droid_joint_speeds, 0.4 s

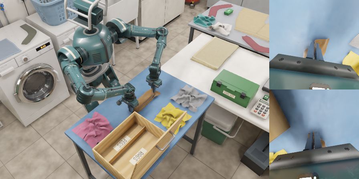R joints 89 24 -113 102 84 -66 -10, 411 -71 830, 0 1 -100, -100 2 0, 5. L joints 80 44 -104 108 77 -73 -25, 415 178 828, 0 0 -100, 100 -1 0, 4. Torso joints 397. Base. Camera 1140 -798 2084, -48 51 -72, 75 66 -4

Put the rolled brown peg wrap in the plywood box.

[0.13, 0.02, 0.01, 0.07, 0.11, -0.05, 0.01, 1.00, 0.13, 0.02, 0.00, 0.07, 0.11, -0.06, 0.02, 1.00, -0.001, 0.000, 0.000, 0.000]
